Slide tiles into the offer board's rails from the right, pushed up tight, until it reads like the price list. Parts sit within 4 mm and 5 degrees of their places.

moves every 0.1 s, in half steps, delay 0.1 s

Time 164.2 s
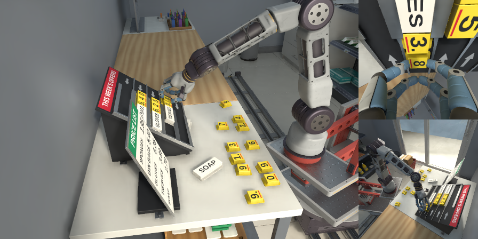C533 R483630500445572543418443491031t518477646i518523646m482507641r482492641e604548483

R502502470
R503500463
R504500461
R502500464
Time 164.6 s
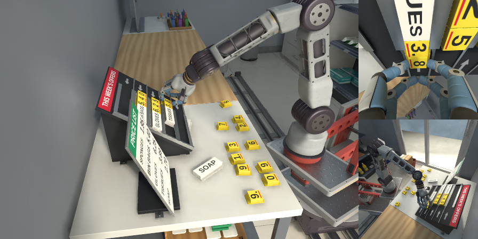C533 R483630494445572542418443492031t518477646i518524646m482507641r482492641e604548481

R501500477
hold
hold
hold
R501500498t500506498i500491498
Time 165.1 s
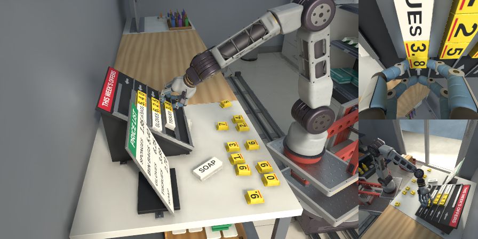C533 R484630490445572542418443492031t518477646i518524646m482507641r482492641e604548480

R501498496t500499500i500499500r500501500
R501498496i500501500m500501500r500499500
R501498498
R503498500t500500499i500501500m500502500r500498500
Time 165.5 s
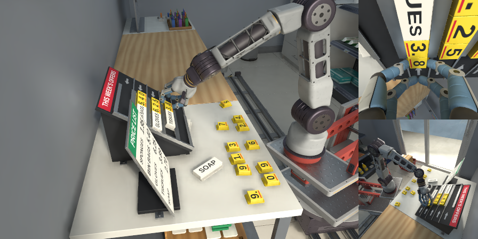C533 R484630489445572542418443493034t518475647i518525647m482507642r482491642e604548480

R506494500t500499500m500502500r500498500
R514486496498500499500t500495500i500505500m500506501r500494501
R528478490500500497500t500492500i500509499m500517503r500484503
R552480471500500494500t500489500i500511500m500523504r500479504
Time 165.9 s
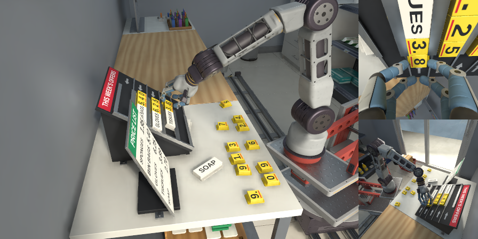C533 R486628489446573542418443493040t518472646i518528647m482511642r482487642e606548480

R570486450499498489500t500489500i500511500m500523504r500478504
R578498435500498484500t500491500i500509500m500518502r500483502
R575510430500496482500t500495500i500505500
R574516427499496480500t500499500i500501500m500506500r500494500
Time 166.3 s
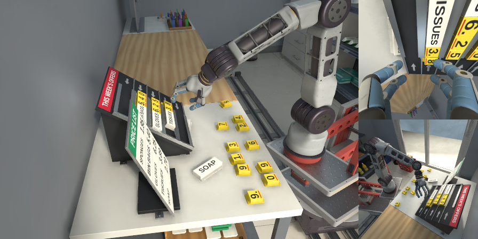C533 R500626478451577542414450491065t518460646i518540647m482536646r482464646e615546480

R574516427499496480500
R574518427500496479500
R573518426498496477500
R574518424497496476500
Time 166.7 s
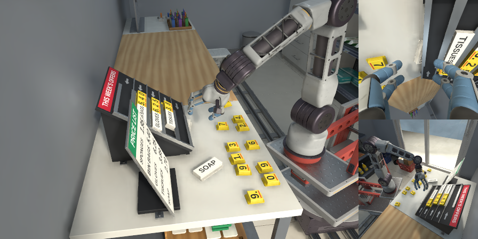C533 R516629462461583540408462489065t518459646i518540647m482540646r482460646e619546480

R574518424497496476500
R573518426498496477500
R573520426498494477500
R573518426496494478500
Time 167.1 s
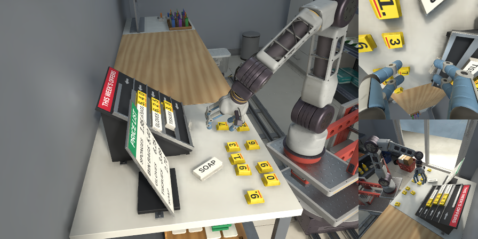C533 R530632449471588538404475486065t518459646i518540647m482540646r482460646e620546478

R573518426496496478500
R576518425497496479500
R574520424499496480500
R572522427496496483500
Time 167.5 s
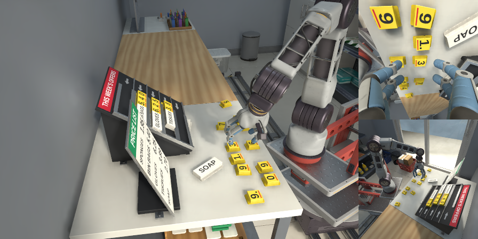C533 R548637431485592536402490482065t518459646i518540647m482540646r482460646e619546474

R566526433496496483500
R551528451
R530528468498500493500
R513518485
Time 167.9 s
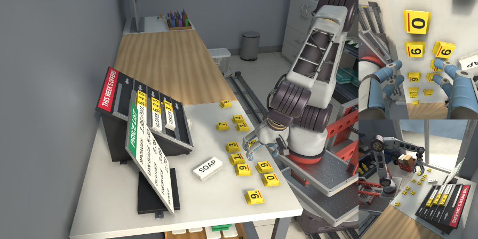C533 R560642419492594534402499480065t518459646i518540647m482540646r482460646e617547469

R504508495
hold
hold
R499516502500502500500t500502500i500498500m500498500r500502500
R499528502t500505500i500495500m500495500r500505500
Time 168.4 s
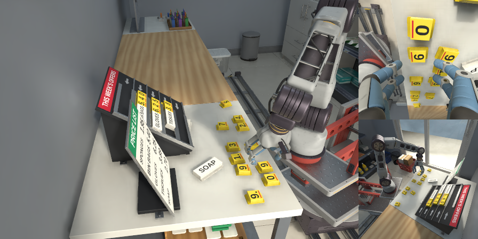C533 R561644418493594533402500481065t518459646i518540647m482540646r482460646e617547467

R500528500500502500500t500509500i500492500m500491500r500509500
R500518500t500510500i500489500m500489500r500511500
Rt500511500i500488500m500488500r500512500
Rt500511500i500488500m500488500r500512500
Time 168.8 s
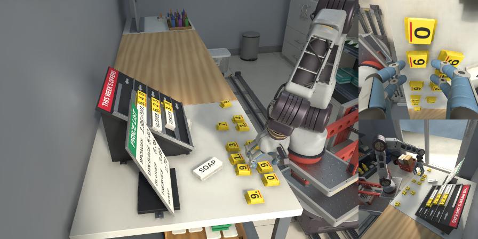C533 R561649418494594533402500482050t518468646i518533647m482533646r482467646e615548465

R500500500t500511500i500489500m500489500r500511500
Rt500503499i500494499m500495499r500505499
Rt500506497i500489496m500492497r500508497
Rt500510496i500482493m500488495r500512495
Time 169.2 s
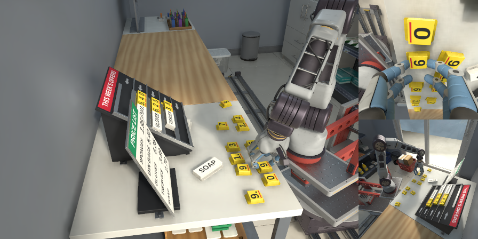C533 R561649418494594533402500482033t518476647i518525648m482520646r482480646e615548465

Rt500511496i500484494
R500496500t500513496i500483494m500491497r500509497
R500490500i500484495m500496499r500504499
R497474503
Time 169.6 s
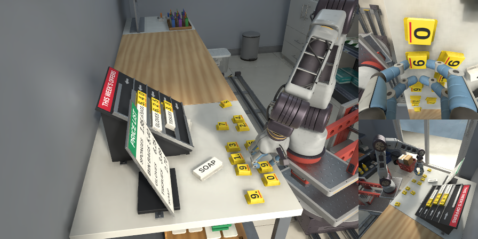C533 R561649418494594533402500482031t518476646i518523646m482510642r482490642e615548465

R489460512500500503500
R470448535500502506500
R447446557499502510500
R433458574498502514500
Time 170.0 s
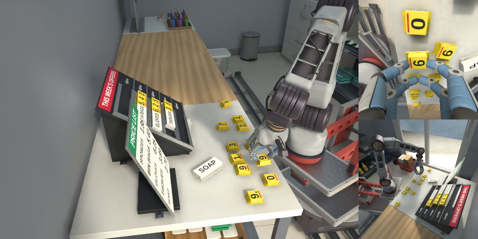C533 R558641421492594533402498482031t518476646i518523646m482507641r482492642e617547469

R428474583498502517500
R426484584500502518500
R424486585500502518500
R425486583500502521500
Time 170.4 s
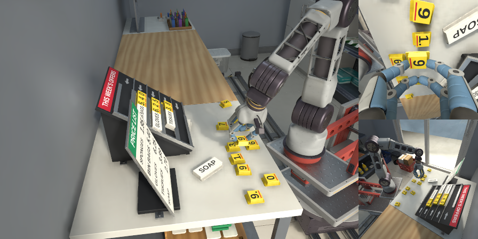C533 R543635438483593532402487484031t518476646i518523646m482507641r482492642e621546477

R425486586499504523500
R425484586499502523500
R424486585497502521500
R425488583497502521500
